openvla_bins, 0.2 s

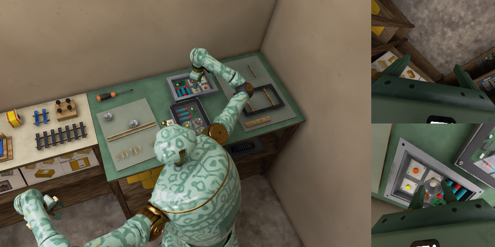R 64 -221 1641, -2 55 84, -46 74 -49, 42. L -556 385 1214, -4 53 85, -56 69 -46, 110. Base. Camera 2138, 5 -53 -85

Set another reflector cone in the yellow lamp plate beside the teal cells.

128 129 129 128 128 128 89 128 128 128 128 128 128 255 128 128 128
